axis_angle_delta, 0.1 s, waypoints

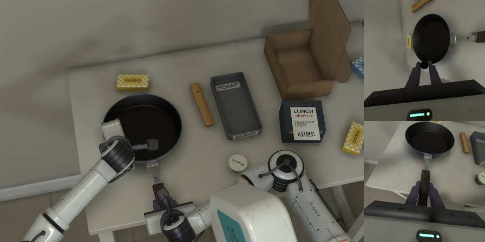R 454 86 42, 65 -2 -76, -3 -100 0, 30. L 632 160 160, 66 -9 -74, -75 -8 -66, 25. Camera -166 231 1481, 51 -16 -85, -29 -96 1

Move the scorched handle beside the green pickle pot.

right position: -1.2 0.0 0.0; rotation: -0.57 0.73 -0.37 0.4; gripper: 0.0
left position: 0.0 0.0 0.0; rotation: 0.47 0.79 0.39 0.1; gripper: 0.0
